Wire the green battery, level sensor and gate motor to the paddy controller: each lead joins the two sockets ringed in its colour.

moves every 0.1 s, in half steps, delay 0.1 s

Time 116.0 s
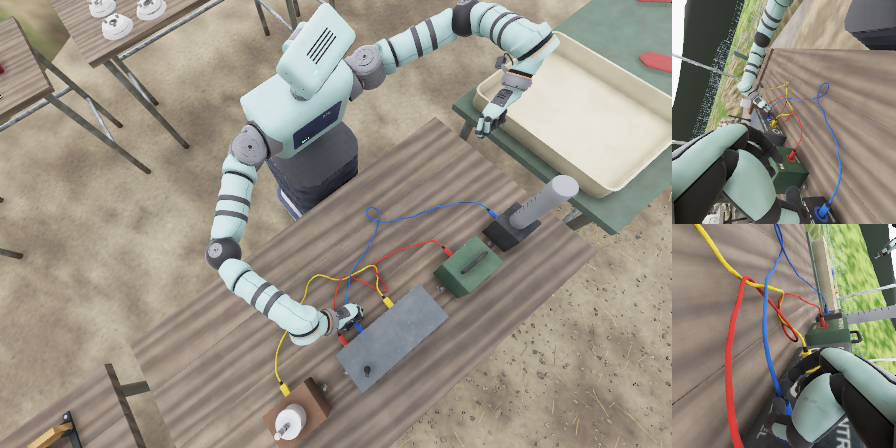C568 R492724263530589465577500564000t515529590i517545591m506537555e406684307 L586672379520594473579500561019t513483590i514439592m505463562e579656468

Ri498510500m500500505
Rt500498499i499504500
Rt500500499m500499502
R496494502t499499499i499501500
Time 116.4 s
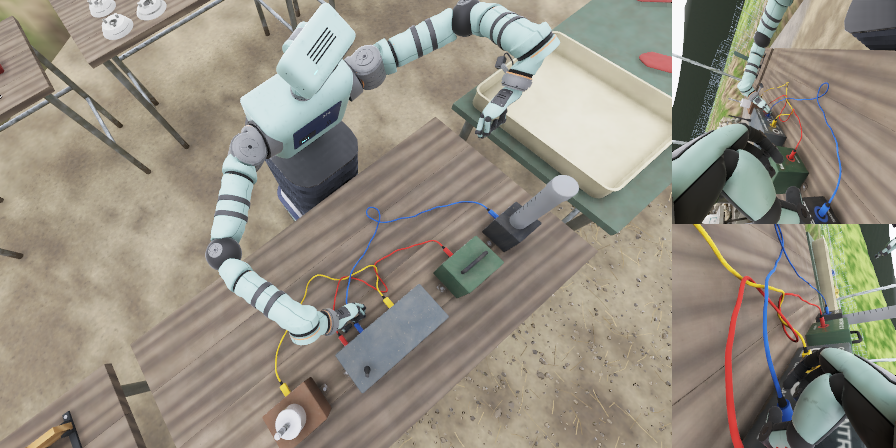C568 R492724263530589465577500564014t514521591i515558591m505538561e406685307 L586672379520594473579500561019t513483590i514439592m505463562e579656468

R493482507
R490466515t499497500i499503500
R485456521t500497500
R479450527t500497500i500503500
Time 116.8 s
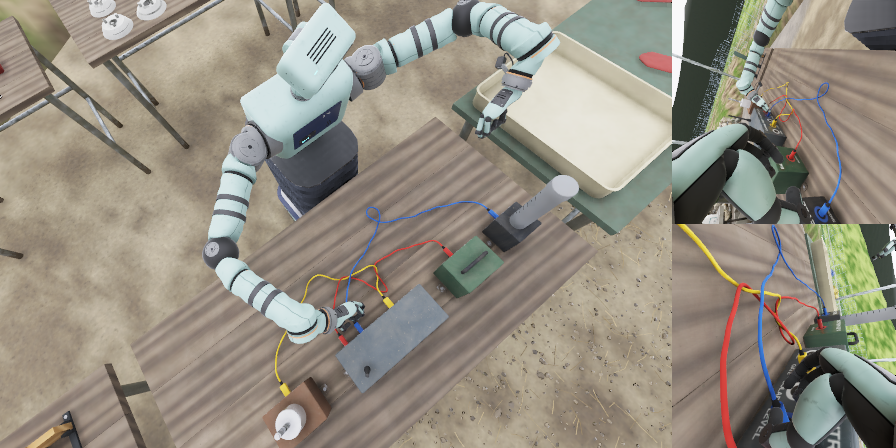C568 R491721264530589465577500564016t514520590i514559591m505537562e404683308 L586672379520594473579500561019t513483590i514439592m505463562e579656468

R472448537503500502500t500497500i500503500
R465446546505502503500t500497500e459460513
R459446555505502503500t500496500i500504500
R455444561507502505500
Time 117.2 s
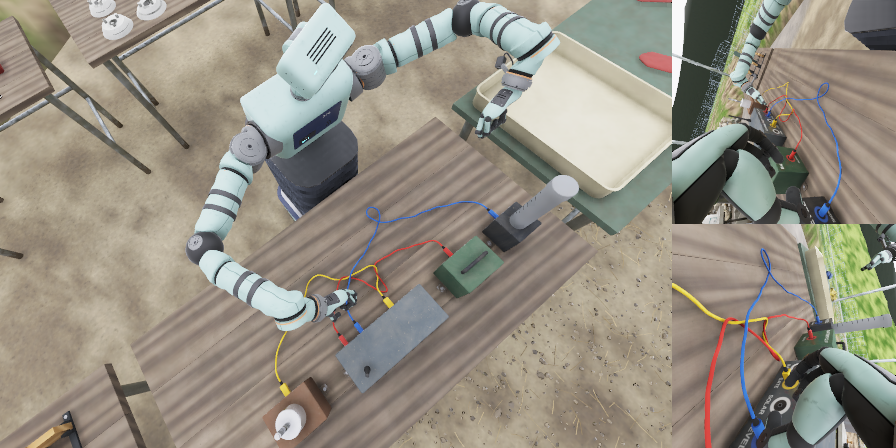C568 R486712271529589465577500564020t514517590i514562591m505537562e395675310 L586672379520594473579500561019t513483590i514439592m505463562e579656468

R454444563507500505500t499496500i499504500
R455444561507500505500
R455444561507502505500t499496501i499504500
R455446561507502505500
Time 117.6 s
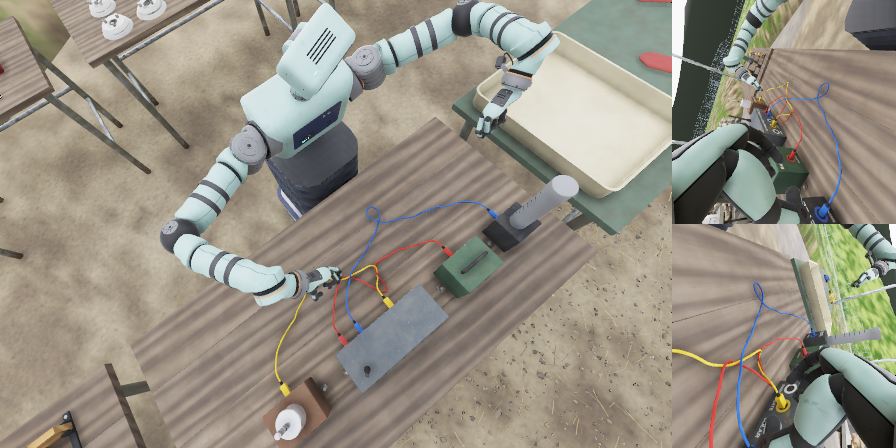C568 R475698285525591468578500562027t513512590i513567591m505537562e383667316 L586672379520594473579500561019t513483590i514439592m505463562e580656468

R457448558507502505500t500496502i500504502
R462452551507502505500t500498501i500502501
R471464541t500497502i500502502
R482476526503498502500
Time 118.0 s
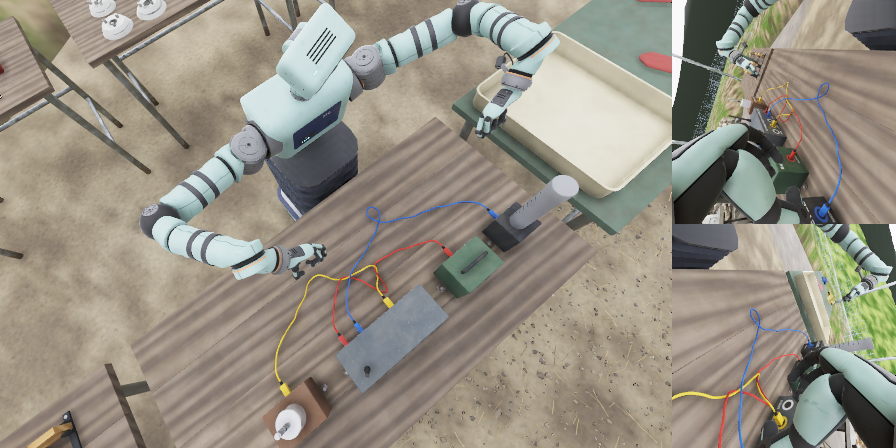C568 R465687298521593471580501561033t513508592i513571593m505537562e374660323 L586672379520594473579500561019t513483590i514439592m505463562e580656468

R491486513
R497494505
hold
hold
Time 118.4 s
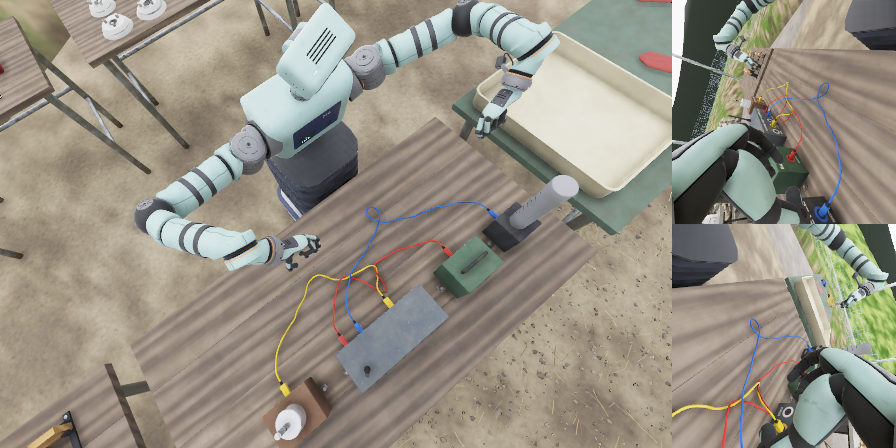C568 R463684301521594473579501561035t513507593i513572594m505537562e372659325 L586672379520594473579500561019t513483590i514439592m505463562e580656468

hold
hold
hold
hold
